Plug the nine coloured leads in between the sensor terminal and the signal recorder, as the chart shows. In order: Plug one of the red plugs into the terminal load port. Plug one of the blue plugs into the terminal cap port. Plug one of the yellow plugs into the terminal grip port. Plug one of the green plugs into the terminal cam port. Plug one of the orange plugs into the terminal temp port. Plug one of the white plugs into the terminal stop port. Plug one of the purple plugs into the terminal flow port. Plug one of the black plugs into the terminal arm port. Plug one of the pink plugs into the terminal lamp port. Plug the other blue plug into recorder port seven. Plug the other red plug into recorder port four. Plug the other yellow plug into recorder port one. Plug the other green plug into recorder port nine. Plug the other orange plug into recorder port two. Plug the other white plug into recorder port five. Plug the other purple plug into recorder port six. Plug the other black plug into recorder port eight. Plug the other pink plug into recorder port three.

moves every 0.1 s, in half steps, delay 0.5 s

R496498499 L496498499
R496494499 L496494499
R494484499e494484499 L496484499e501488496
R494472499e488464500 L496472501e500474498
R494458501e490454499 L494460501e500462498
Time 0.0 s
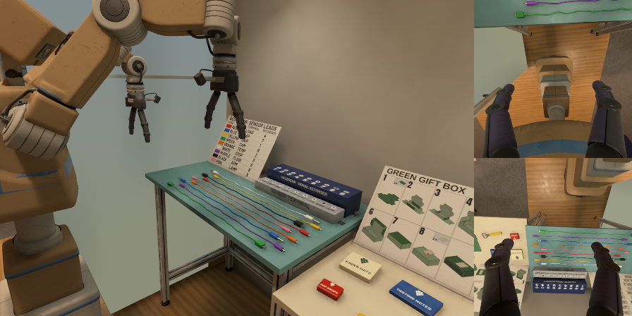C517 R496538434500600500435500576126t500426646i500574647e442477412 L417560500500600500565500424126t500575646i500426647e363486516

R496450501e495454495 L496452501e499456494
R496440499e497452490 L496442499e498450488
R496446499e499454494 L496448499e499454492
R496450499e502458498 L496452499e501456494
R498454502e506462501 L496456501e503460496
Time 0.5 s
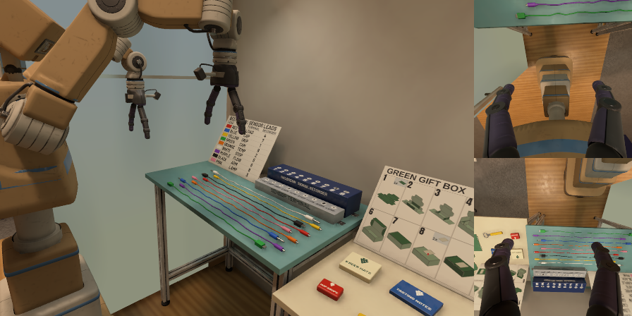C517 R496533434499600500435500576126t500426646i500574647e440471411 L417554500500600500565500424126t500575646i500426647e362481516

R498456500e506462501 L496456501e503460496
R496452499e508462499 L496452499e501458494
R494452499e506462499 L496454499e501458496
R496456499e504460501 L496458499e502458498
R496454499e508462499 L496454499e503458496
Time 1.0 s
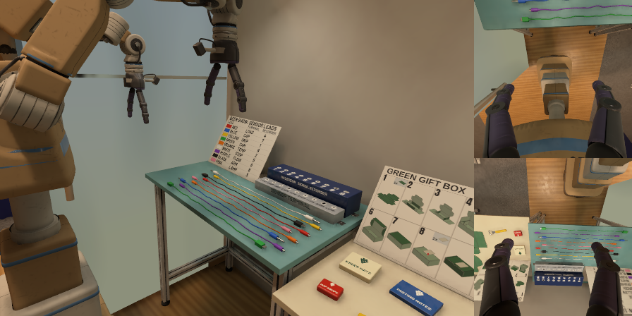C517 R496518434500600500435500576126t500426646i500574647e439458410 L417540500500600500565500424126t500575646i500426647e361467514

R496454501e506460501 L496454501e503458496
R496454499e506460501 L494456499e500458498
R494456499e504460501 L494458499e500458498
R494462499e503460505 L496462499e502460500
R496476501e503472508 L496474501e504472503
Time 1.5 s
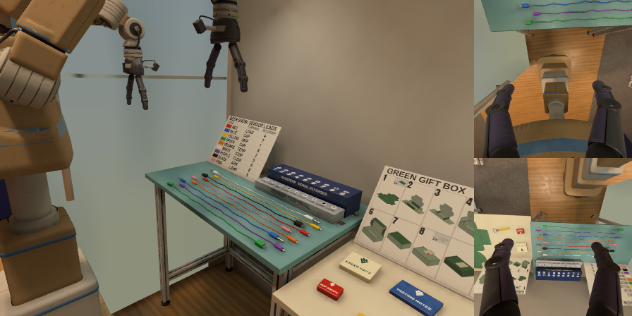C517 R496508434500600500435500576126t500426646i500574647e439446410 L417529500500600500565500424126t500575646i500426647e361455514

R496488501
hold
hold
hold
hold
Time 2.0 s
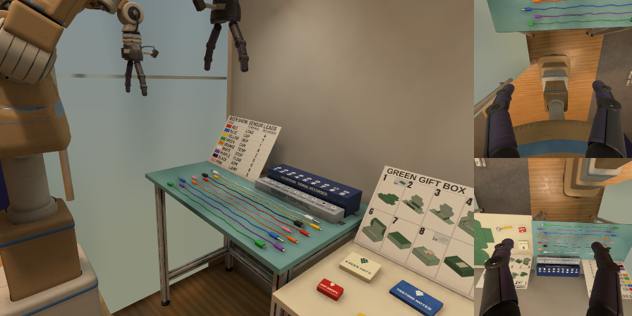C517 R496498434500600500436500576126t500426646i500574647e438435411 L417519500500600500565500424126t500575646i500426647e361444514

hold
B502500497
B505499493
B509498487
B514497481
B518496475
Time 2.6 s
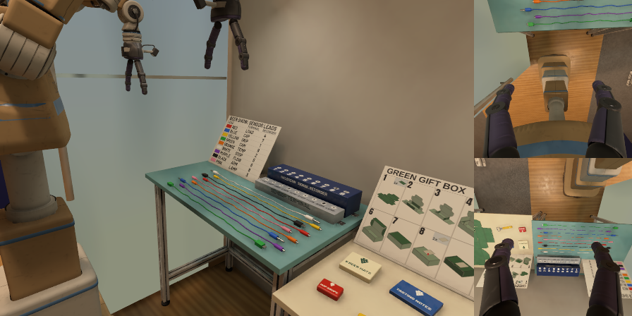C517 R496498434500600500436500576126t500426646i500574647e438434411 L417519500500600500565500424126t500575646i500426647e361444514

B522495470
B525494465
B528493460
B532492455
B534492452
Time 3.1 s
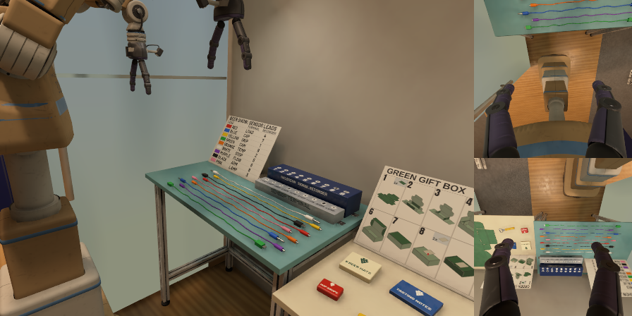C517 R500498429500600500439500579126t500426646i500574647e442435408 L424519499500600500561500421126t500575646i500426647e371444516

B537491449
B539490446
B541489443
B543489439
B543489439
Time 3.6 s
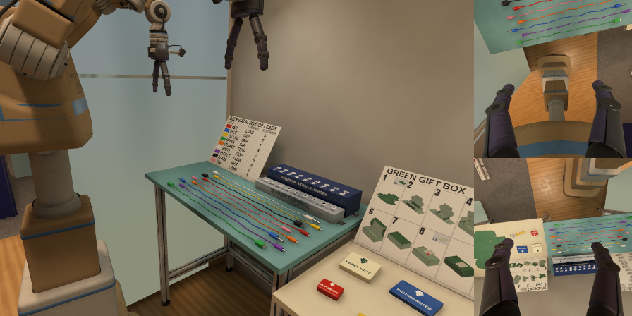C517 R510498414500600500451500587126t500426646i500574647e450435402 L445519494500600500549500413126t500575646i500426647e396444519

B543489439
B544489438
B545488437
B544488439
B543489440
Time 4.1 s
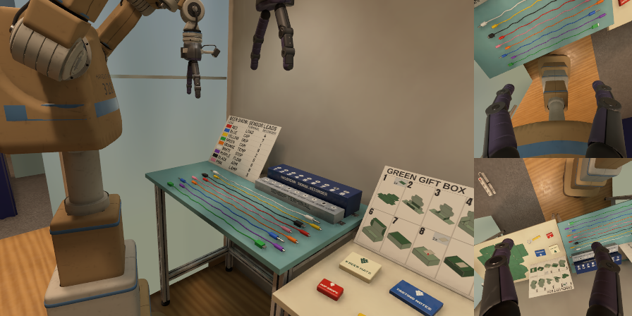C517 R522498387500600500473500596126t500426646i500574647e460435390 L478519481500600500527500404126t500575646i500426647e433444516

B541489441
B539490445
L493496503 B537491448
B535491450
B531492456
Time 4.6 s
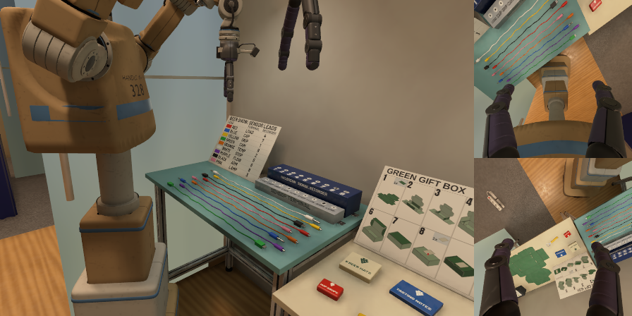C517 R527498362500600500493500600126t500426646i500574647e467434376 L503519462500600500507500400126t500575646i500426647e470444505

B530493459
B526494463
B522495469
B518496475
R495496505 B515497480
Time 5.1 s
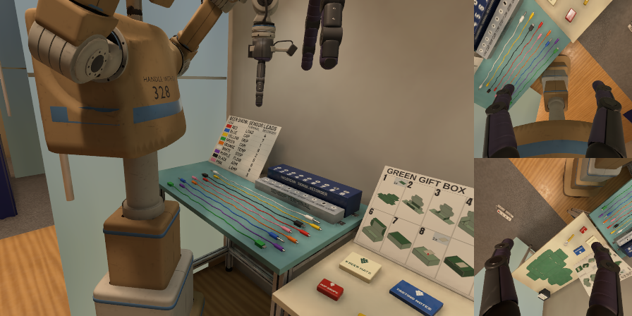C517 R527498337500600500513500599126t500426646i500574647e471434364 L523519440500600500487500401126t500575646i500426647e497444490

B511498485
B506498491
hold
hold
hold
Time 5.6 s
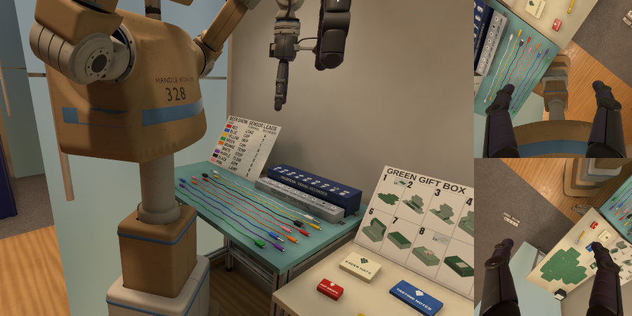C517 R524498323500600500525500597126t500426646i500574647e472434356 L533519425500600500475500403126t500575646i500426647e512444479

hold
hold
hold
hold
hold
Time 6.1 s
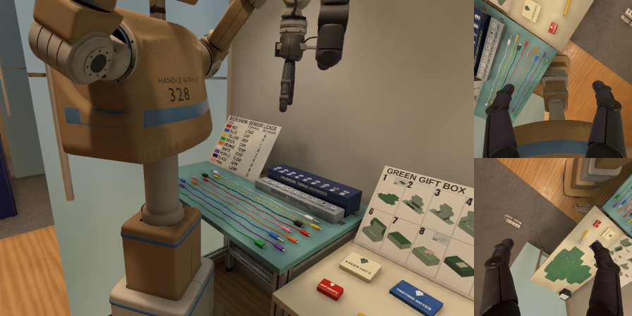C517 R523498320500600500527500596126t500426646i500574647e472434355 L534519422500600500473500404126t500575646i500426647e514444477

hold
hold
hold
L496502501500498502500
L492508499497494504500
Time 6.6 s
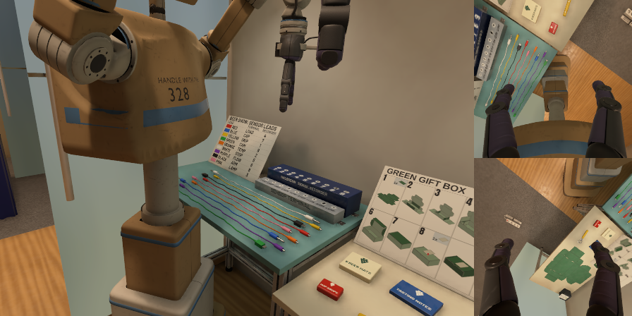C517 R524498320500600500527500596126t500426646i500574647e472434355 L534519422500600500473500404126t500575646i500426647e514444476

L488516496495490505500
L483524491495486509500
L477532489494480515500
L472538484491474519500
L465542479489468523500
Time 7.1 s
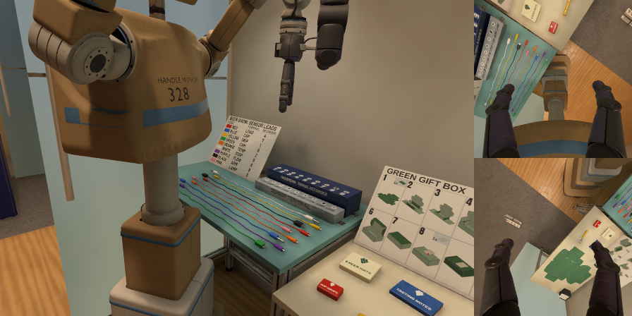C517 R524498320500600500527500596126t500426646i500574647e472434355 L534520422499600500475499403126t500575646i500426647e515445477

L459542476488462527500
L455540473489456531500
L452538469491450537500
L450532467490442543500
L453526465491434547500
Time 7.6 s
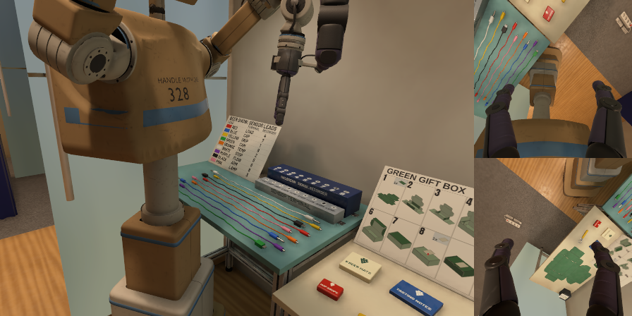C517 R524498320500600500527500596126t500426646i500574647e472434355 L527529417485599492496491401126t500575646i500426647e525453478

L458516466494430554500
L465510465497422562500
L479504467502416569500e528628542
L496500473506414574500e515630549
L513500480510410582500e502632557
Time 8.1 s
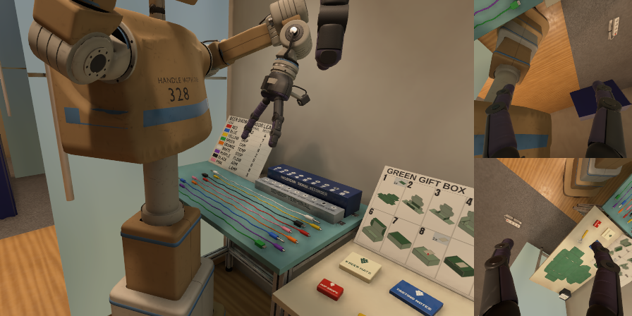C517 R524498320500600500527500596126t500426646i500574647e472434355 L515539407462587470548491413126t500575646i500426647e539474484

L530504488513408589500e487632561
L546510501515410593500e472626565
L561522515516408597500e459620571
L572536531518408600500e447614575
L578550548518408602500e436604578
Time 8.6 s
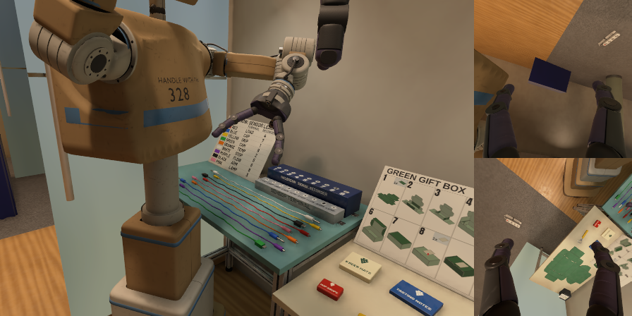C517 R524498320500600500527500596126t500426646i500574647e472435355 L512540397452556433585549479126t500575646i500426647e545507496

L580562562516410599500e428588577
L578574578514410599500e420576577
L569582593513412595500e416562575
L560584604510416586500e417548571
L549586612508418582500e418536567
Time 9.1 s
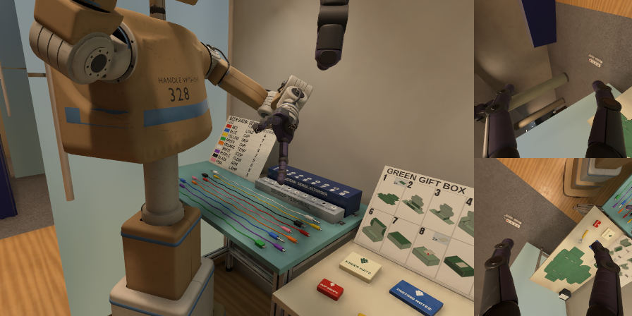C517 R524498320500600500527500596126t500426646i500574647e472435355 L529547401477537410515593534126t500575646i500426647e533537515

L536584614508422574500e422524562
L526578615507426566500e427514556
L517566609504432555500
L509560606503436547500
L500548595504444539500
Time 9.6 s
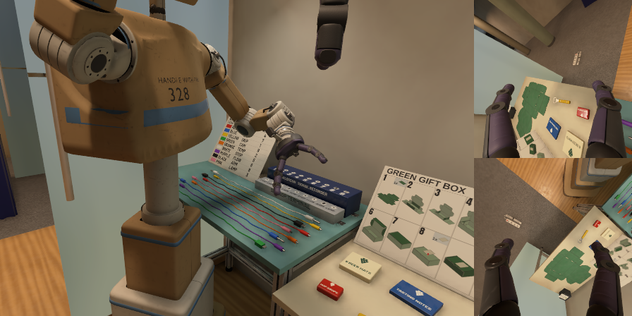C517 R524498320500600500527500596126t500426646i500574647e472435354 L548569426517545412421559515126t500575646i500426647e512552535

L498540585503450533500
L496530570503458525500
L494522558501466518500
L494516542502476512500
L496508526503484508500
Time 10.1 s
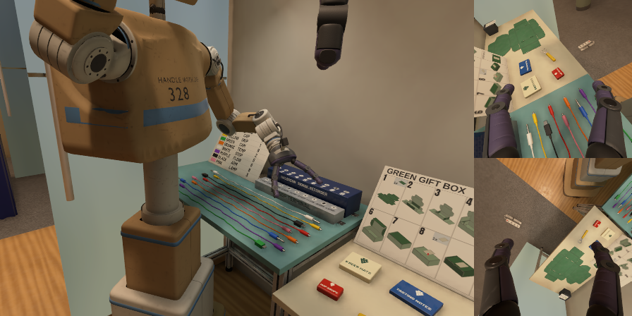C517 R524498320500600500527500596126t500426646i500574647e472435354 L553589459540564434410511457126t500575646i500426647e495553550

L496502512e496504497
hold
L498498500500500500500
hold
hold
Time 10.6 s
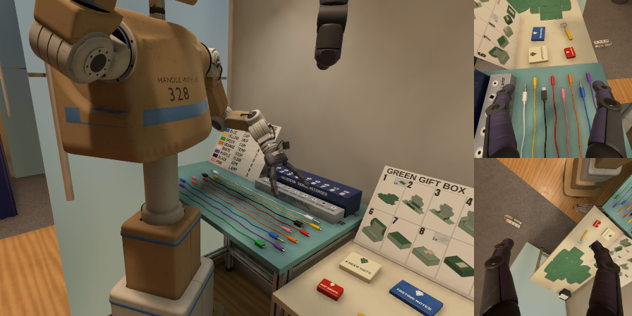C517 R524498320500600500527500596126t500426646i500574647e472435354 L553594471545571445423500436126t500575646i500426647e488551555

hold
hold
L496496499
L494496499
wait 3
L503514496t500488500i500512500
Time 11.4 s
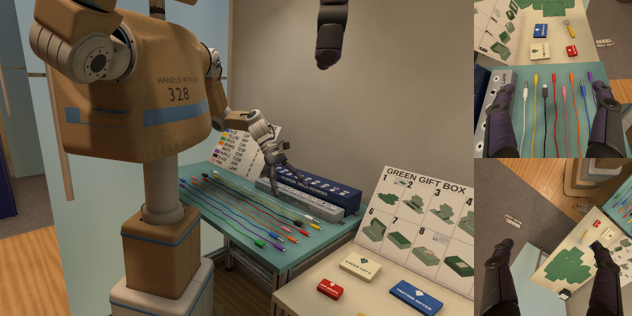C517 R524498320500600500527500596126t500426646i500574647e472435354 L553594471545571446423500436126t500575646i500426647e488551555

L505532493
L508550489t500489500i500511500
L508562489t500493499i500510499
L507564491t500494500i500511500
L505562493t500495500i500511500
L503548494t500494500i500512500
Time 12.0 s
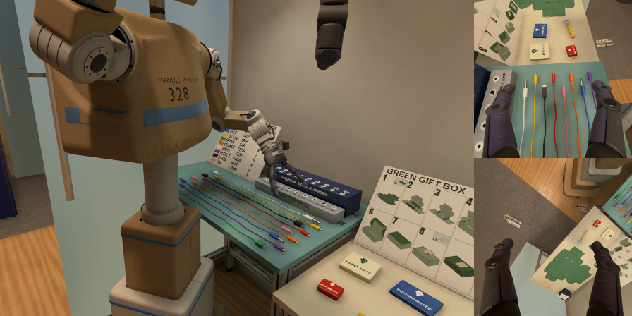C517 R524498320500600500527500596126t500426646i500574647e472435354 L553598470545571446423500436113t500565647i500436647e486553553

L501534496t500493500i500512500
L500516498t500492500i500512500
Lt500492500i500512500
Lt500492500i500512500
Lt500492500i500512500
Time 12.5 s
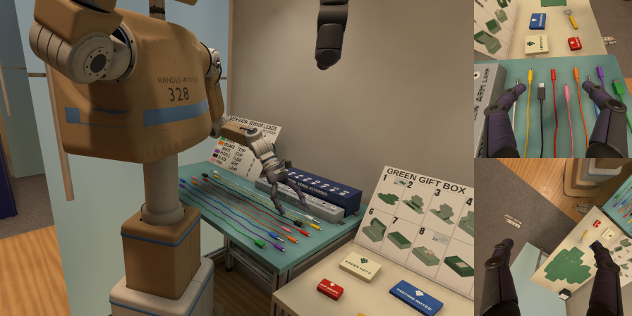C517 R524498320500600500527500596126t500426646i500574647e472435354 L555613468545571445423500437090t500556646i500449647e483558546

Lt500492500i500512500
Lt500489500i500512500
Lt500488500i500505500
Lt500488500i500505500
Lt500488500
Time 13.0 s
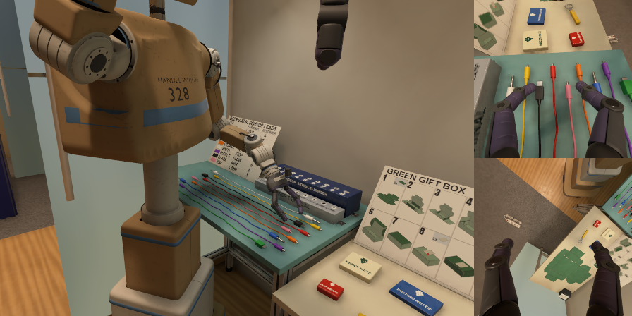C517 R524498320500600500527500596126t500426646i500574647e472435354 L556617467545571446423500436060t500544646i500467647e483559544

Lt500497499i500507498
Lt500488496i500522492
L500500500t500496499i500505499
L506510489502500500500t500498501i500500502
L511522477504498503500t500500502i500495504
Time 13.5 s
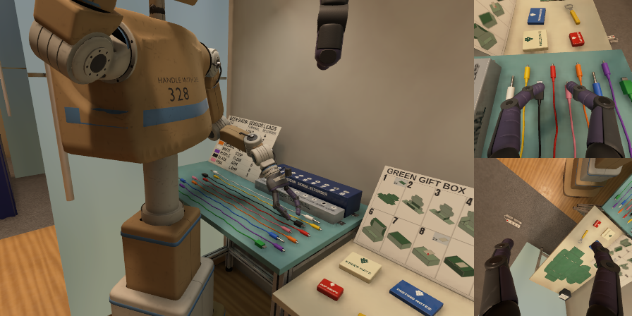C517 R524498320500600500527500596126t500426646i500574647e472435354 L556617467545571446423500436031t500527646i500479647e483559544

L514530476t500498501
L511534479502498502500t500496500
L506530489t500495500
L503522494500500500500t500493497i500511495
L503512492495500495500t500484493i500524488
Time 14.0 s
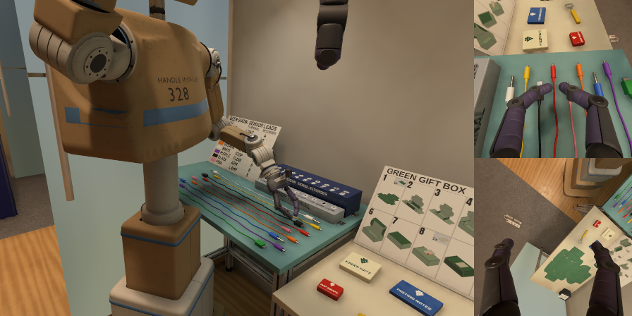C517 R524498320500600500527500596126t500426646i500574647e472435354 L557618466545571446423500436014t500519645i500489645e484560541

L508504487489500490500t500500501i500498501
L510502487484500486500i500490504
L510504487480500483500
L510504487480500483500i500495501
L510502487482500483500
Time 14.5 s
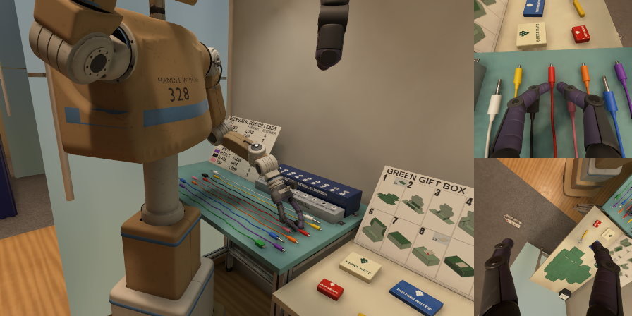C517 R524498320500600500527500596126t500426646i500574647e472435354 L560627461545571446424500435000t500508643i500497643e486563535

L507500493489500490500
Lt500501500
hold
hold
L498500500
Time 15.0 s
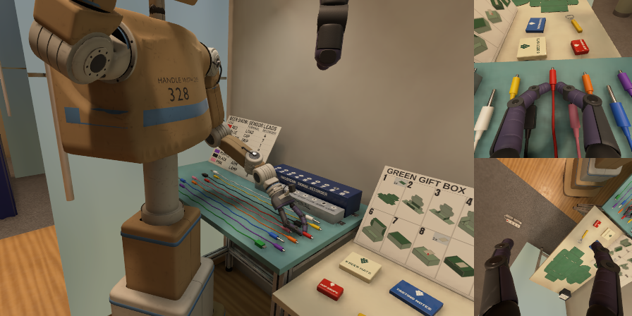C517 R524498320500600500527500596126t500426646i500574647e472435354 L563628457554555436423500436008t500512646i500488646e484564532

L498504500
hold
L498504502500500500500t500498499i500504498
Lt500494498i500509497
Lt500496499i500507498
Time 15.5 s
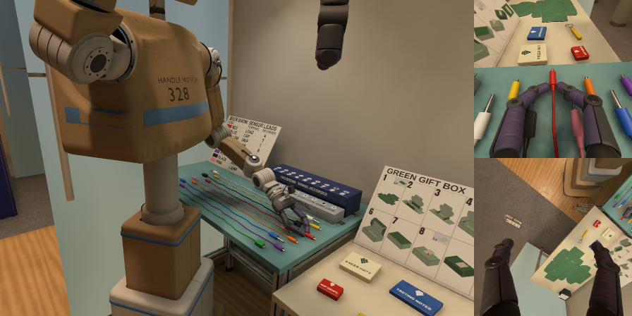C517 R524498320500600500527500596126t500426646i500574647e472435354 L564628457554553435423500436009t500513646i500488646e485564531

Lt500496499
Lt500496499
L499502504t500497499i500503499
L497498504t500499500i500501500
L497496506500498498500t500501500i500499500
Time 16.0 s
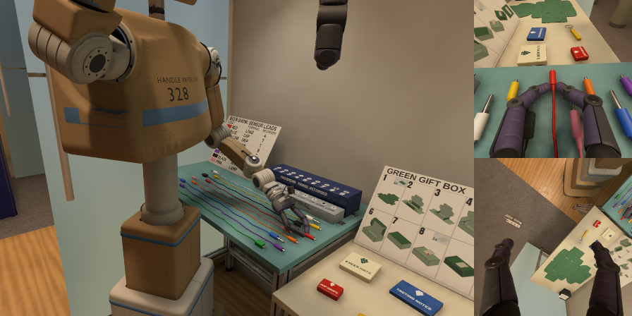C517 R524498320500600500527500596126t500426646i500574647e472435354 L563628456554552434423500436003t500511645i500491645e485564531

L500498502493500493500t500503500i500497500
L503500494486500488500t500505500i500495500
L505500493484500486500t500507500i500493500
L505502493482500485500i500494501
L505502493482500485500
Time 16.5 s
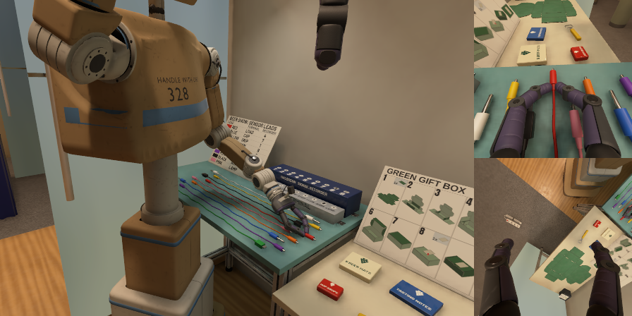C517 R524498320500600500527500596126t500426646i500574647e472435354 L563628457555552435424500435004t500511645i500491646e484564531

L505502495484500486500t500501501i500497501
L502502498489500490500
L500504500
hold
hold
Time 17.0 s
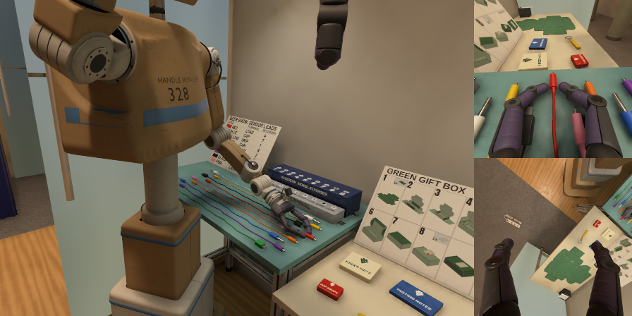C517 R524498320500600500527500596126t500426646i500574647e472435354 L565628455560537429423500436018t500519645i500484646e486565526

hold
L498506502t500495500i500504500
L498508502
L498510502t500495500i500505500
Lt500494500i500505500
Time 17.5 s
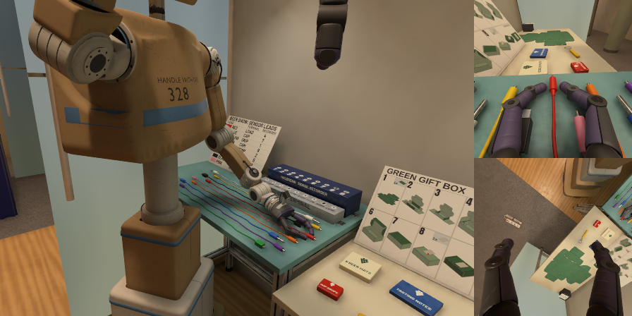C517 R524498320500600500527500596126t500426646i500574647e472435354 L566628454561528426423500436020t500519646i500482646e488565524

Lt500494500i500505500
L499506504t500493499i500506500
L499492504t500492499i500506500
L501472506502498500500t500493497i500507497
L499448510t500488494i500518491
L493434521500504500500t500483491i500527485e480488556
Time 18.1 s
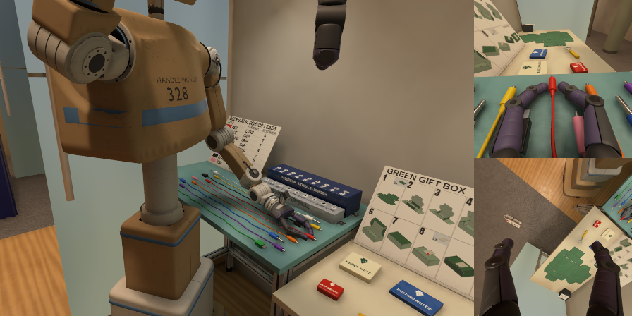C517 R523498320500600500527500596126t500426646i500574647e472435354 L565628454561527426423499436013t500515647i500486647e488565523

L489432545506524503500t500481490i500529483
L486438567513544508500
L487448575521556511500i500528484
L487454577527562512500
L487460573531562511500
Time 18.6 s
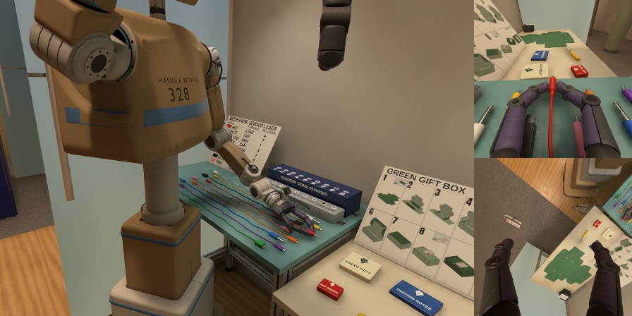C517 R524498320500600500527500596126t500426646i500574647e472435354 L566622455561529427423499436007t500512646i500488647e483564531

L486462569531560507500
L486462567534560503500
L486464567538558501500
L487466563541556498500
L487468563542554492500e573426482
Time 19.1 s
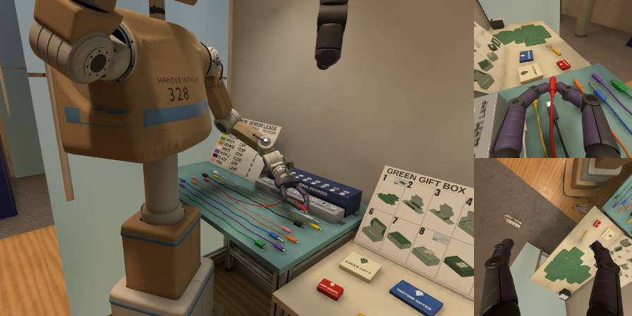C517 R524498320500600500527500596126t500426646i500574647e472435354 L561608472524546415404501473006t500511646i500488646e502546554

L485474564544554488500e559424486
L482480568545552482500e543428494
L480484566544550478500e528436502
L480488566544546474500e513444510
L480490568543542470500e504446517
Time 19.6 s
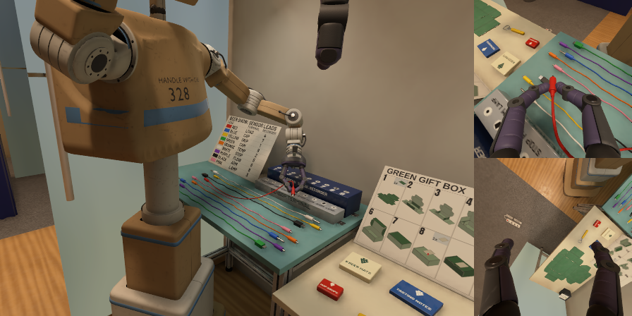C517 R524498320500600500527500596126t500426646i500574647e472435355 L557600491482575437404501529006t500511646i500488646e523527554

L478492572539540465500e492450525
L473494575538538461500
L472494581537536457500t500487494i500521490
L471494589533532456500t500489495i500518491
L469496601528528458500t500487494i500521490
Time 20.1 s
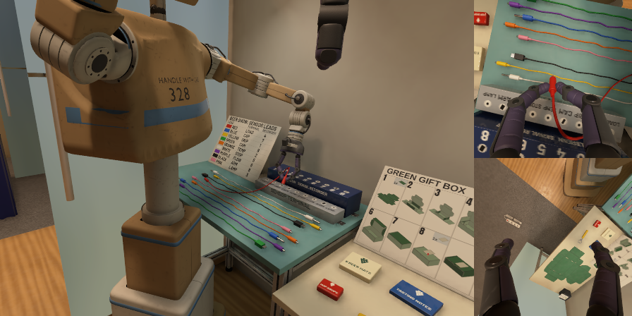C517 R524498320500600500527500596126t500426646i500574647e472435355 L553598509481595476423500564006t500511646i500488646e528510557

L466504608518518472500t500485493i500523488
L470512607t500483492i500526486
L480530582t500481490i500528484
L489544549
L493540521
